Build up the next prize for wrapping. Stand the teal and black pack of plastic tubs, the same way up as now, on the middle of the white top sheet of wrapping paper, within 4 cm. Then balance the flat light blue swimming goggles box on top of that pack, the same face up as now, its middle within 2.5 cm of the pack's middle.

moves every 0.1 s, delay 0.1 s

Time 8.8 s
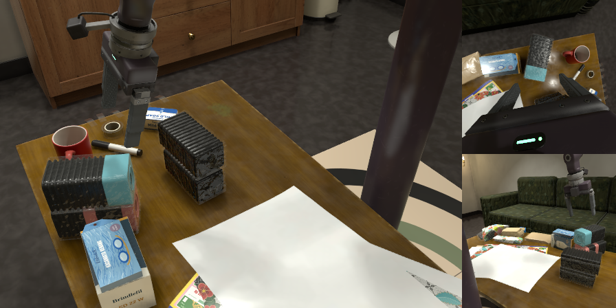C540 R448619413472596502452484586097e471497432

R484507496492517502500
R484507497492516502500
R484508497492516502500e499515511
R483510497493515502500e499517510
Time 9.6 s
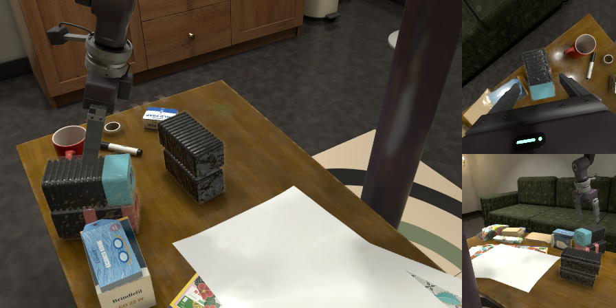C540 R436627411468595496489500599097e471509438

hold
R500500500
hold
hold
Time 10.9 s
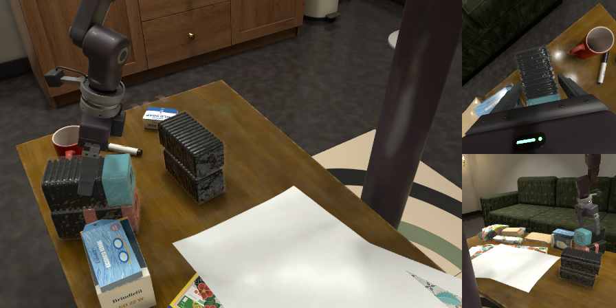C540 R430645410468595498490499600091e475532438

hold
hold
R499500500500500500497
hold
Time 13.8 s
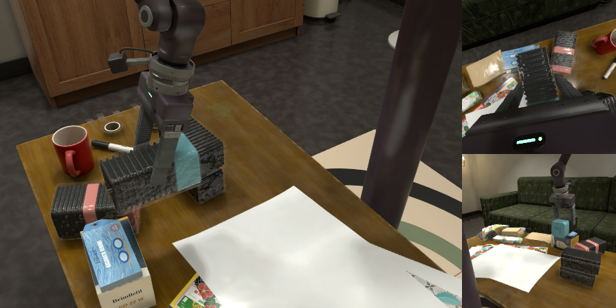C540 R465631397472595484450499586076e471514434

R551503483500481499500e503515488
R550503483500481499500e504517486
R549503483500482499500e505517482
R550504483500481499500
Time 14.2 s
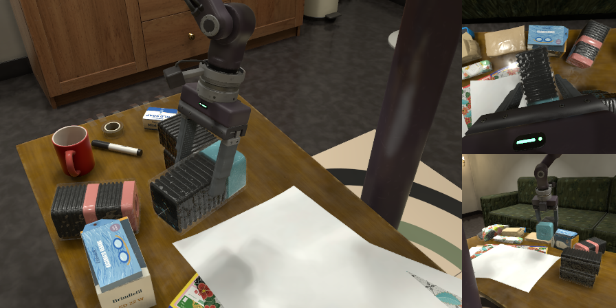C540 R486632390477595477428499569076e472520429

R551506484500481500500
R549509485500481500500
R549512484500481499500e515524472
R547517485500481499500
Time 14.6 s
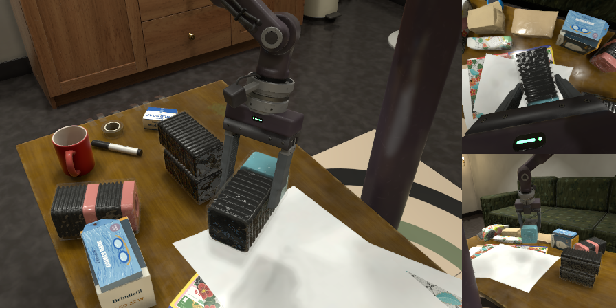C540 R508635383484595472411499546076e477528417

R545522486500482499500
R540529488500482499500
R534535489500483499500
R523540493500487500500e526524477
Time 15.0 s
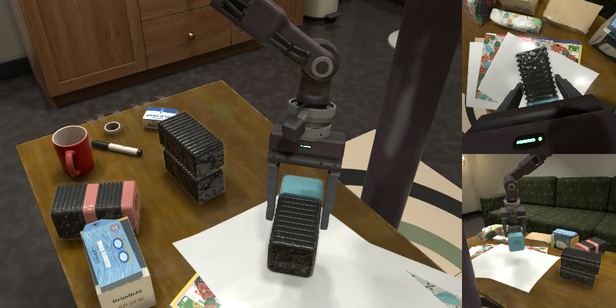C540 R527645377493595469402500520076e486540405

R513539497500492500500e525521481
R505528499e518514488
R501516500e511507493
R500507500e505502496
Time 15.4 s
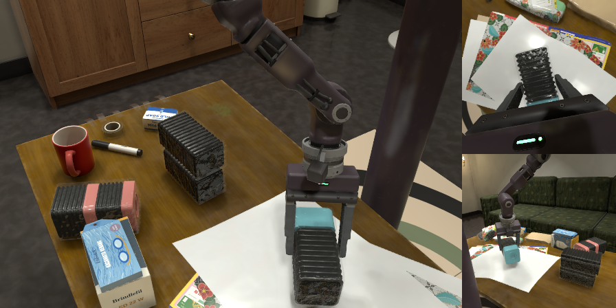C540 R534659375498595468400500507076e496549397

Re502501499
hold
hold
R499504500e504501496
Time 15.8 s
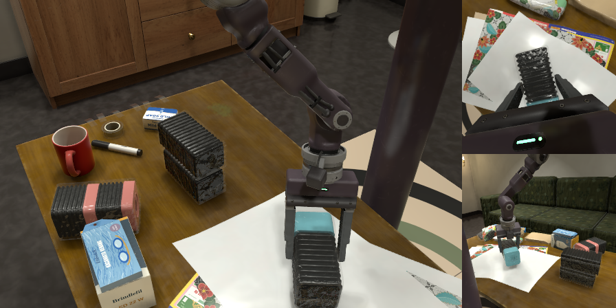C540 R534662375498595468400500507076e497550396

R499508500499500500500e508502492
R500511501e515502484
R501511501e520501478
R500510500e521500478
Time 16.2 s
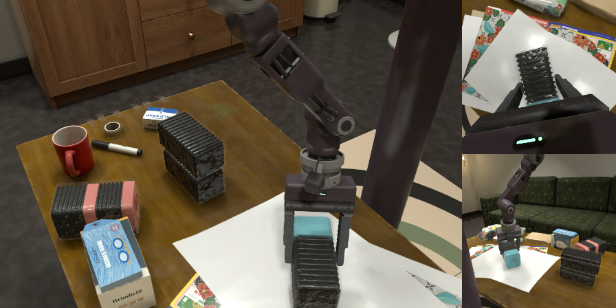C540 R534666375498594467400500507076e501550393

R500507499e518500482
Re511500489
R499504501
hold
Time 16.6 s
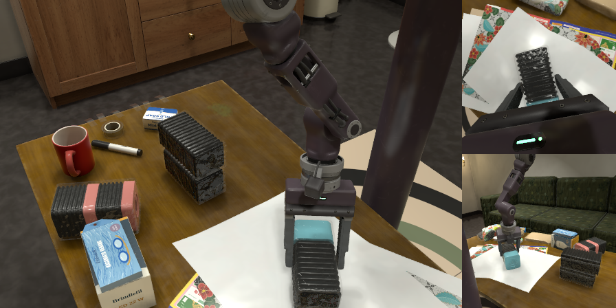C540 R534668375499594467400501507076e507550385

hold
hold
R498504501501500501517
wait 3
R500503500
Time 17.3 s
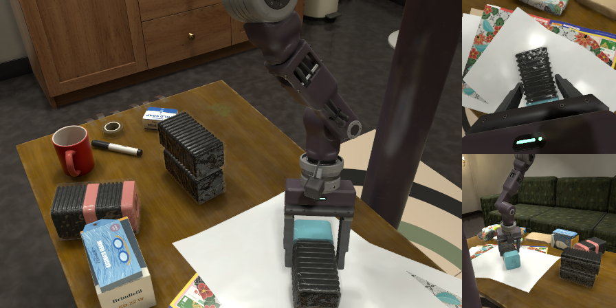C540 R534668375498594467400500507087e508550385

hold
hold
hold
R500494500
R500486500
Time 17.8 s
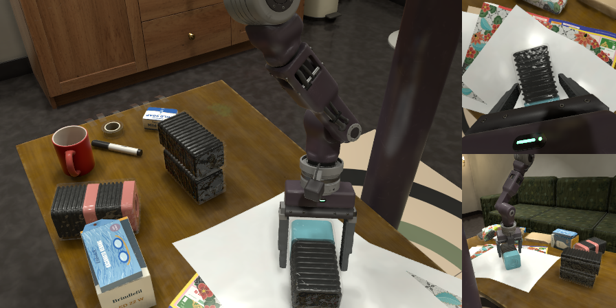C540 R534669375498595468400500507094e508551385

R500473500
R497462500
R488456500500497500500
R477457501501494501500
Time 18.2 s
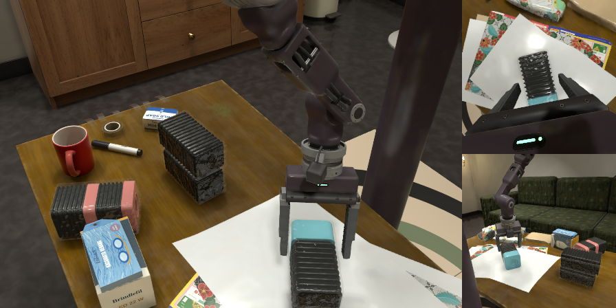C540 R533658375498595468400500507094e504542382

R464467501502492501500
R453480502502491502509
R446489502502490502500
R445494502502490502500
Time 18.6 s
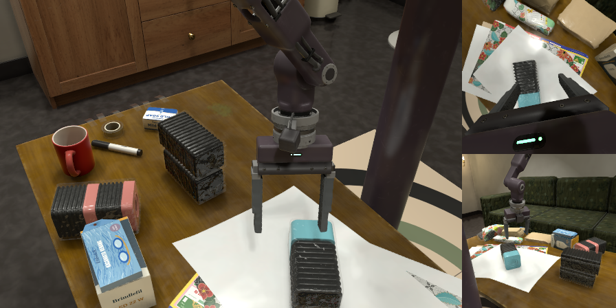C540 R519644375500595469400498496094e495524382

R445496503503490503500
R446496502503490503500
R446496502502490502500
R446496503502490502500
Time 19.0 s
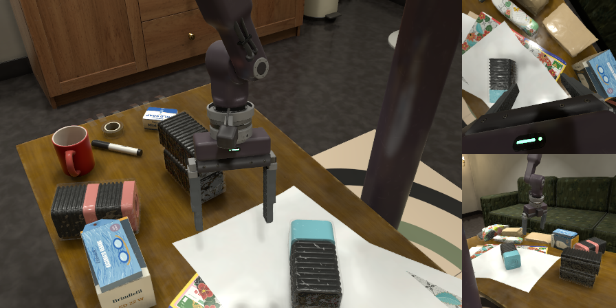C540 R499642376501596473402496482103e488516389

R446496502502490503500
R446496502502490503500
R446497502502490502500
R447498501502491502500
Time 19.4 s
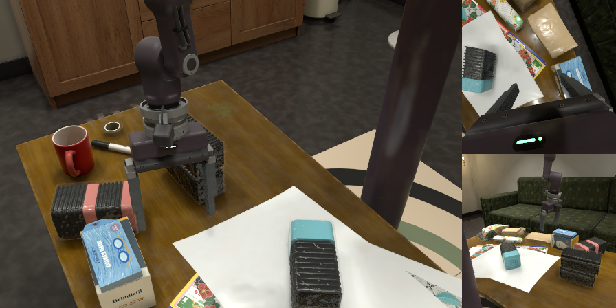C540 R473640377503597476406494465103e481514400

R451501501502493503500
R458504500501495502500
R472507499500497501500
R486508499500499501500
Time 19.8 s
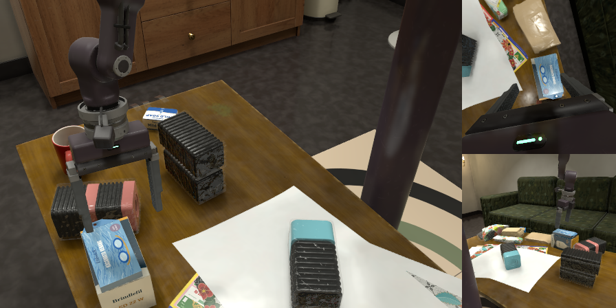C540 R454640378503598480411494455103e477522412

R496506498
hold
R500501499
hold
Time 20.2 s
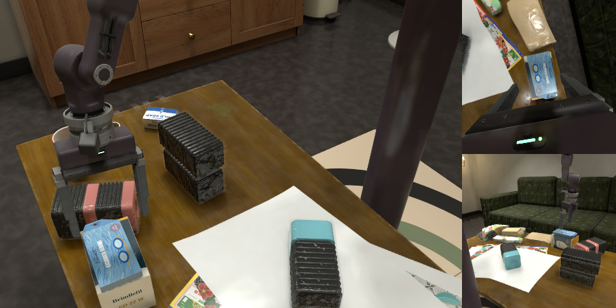C540 R448642378503598480412493454103e478527413

hold
hold
R500504499
R501510498
R501518495
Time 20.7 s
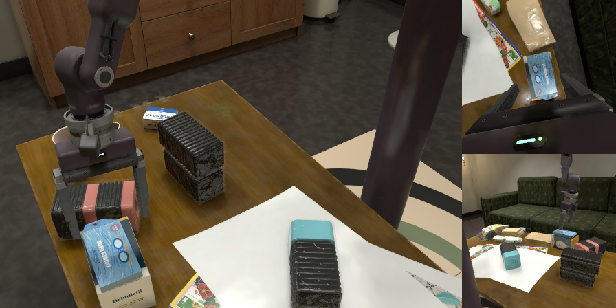C540 R448644377503598480412493454103e478528413

R501524494500500501500
R501524494
R500521495
R500516496
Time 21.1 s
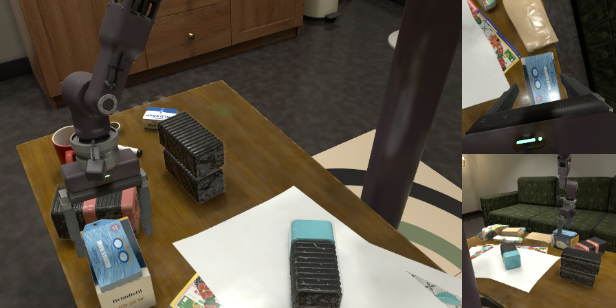C540 R449653375503598480412493453103e483540411

R500511499
R500506500
hold
hold
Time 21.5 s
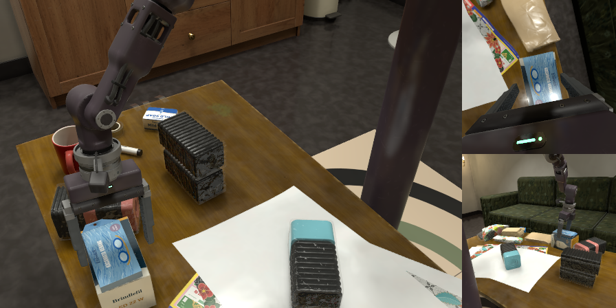C540 R449657375502598480412492453103e489549408

R500500500500500500471
hold
hold
hold
hold
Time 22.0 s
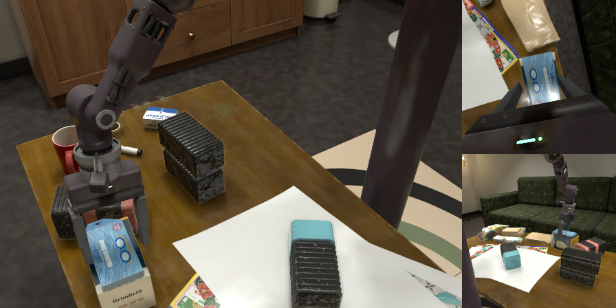C540 R449657375502598480412492453086e490549408

hold
hold
hold
R500500500500500500497
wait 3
R500500500500500500497
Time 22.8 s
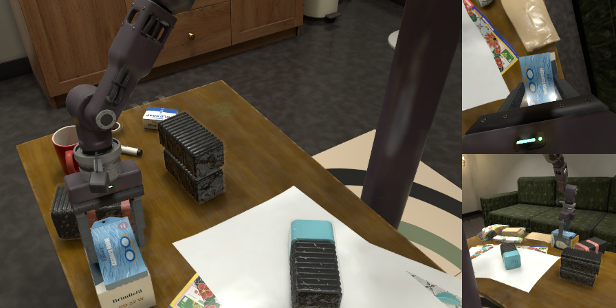C540 R449657375502598480412492453071e490549408

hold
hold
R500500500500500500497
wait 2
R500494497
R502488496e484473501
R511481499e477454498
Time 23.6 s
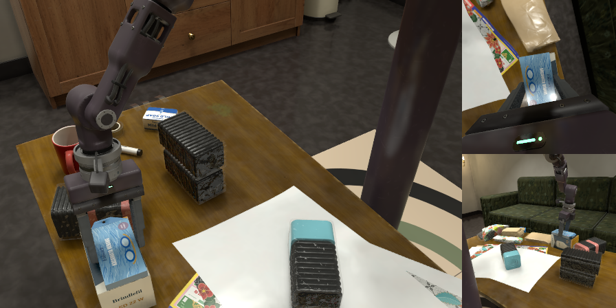C540 R449657374502598480412492453069e488548409

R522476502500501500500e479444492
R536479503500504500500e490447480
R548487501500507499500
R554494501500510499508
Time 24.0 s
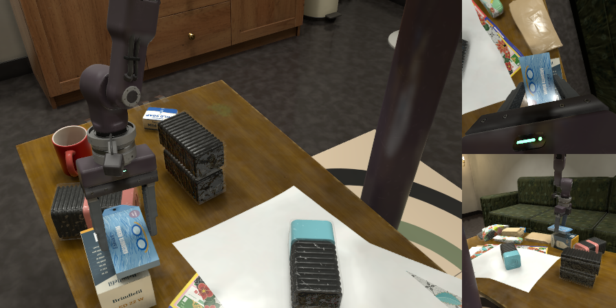C540 R455648374501598479411491455070e481526404

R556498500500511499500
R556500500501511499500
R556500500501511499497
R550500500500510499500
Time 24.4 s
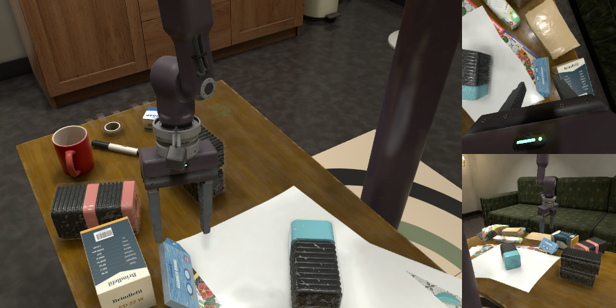C540 R481646374497598479405491471067e489518387

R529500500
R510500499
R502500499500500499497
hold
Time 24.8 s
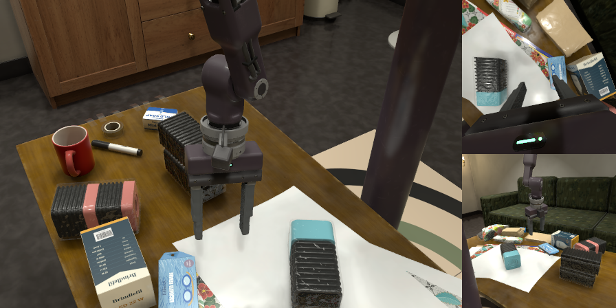C540 R494646374495598479402491480065e496518380

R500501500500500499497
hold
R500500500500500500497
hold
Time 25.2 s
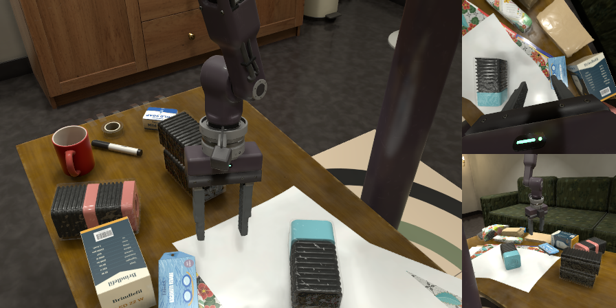C540 R494646374496598479402492480059e496519380

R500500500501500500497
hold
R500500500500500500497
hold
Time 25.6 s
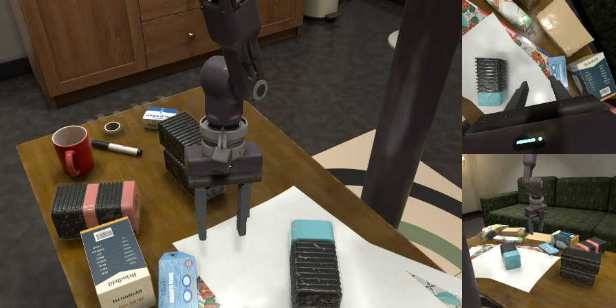C540 R494646374496598480402492480053e496518380

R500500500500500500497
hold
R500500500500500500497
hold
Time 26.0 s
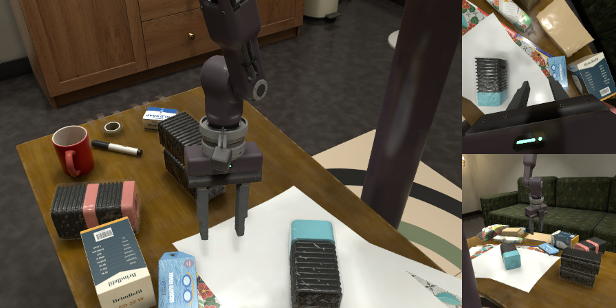C540 R494646374496598480402492480047e496518380

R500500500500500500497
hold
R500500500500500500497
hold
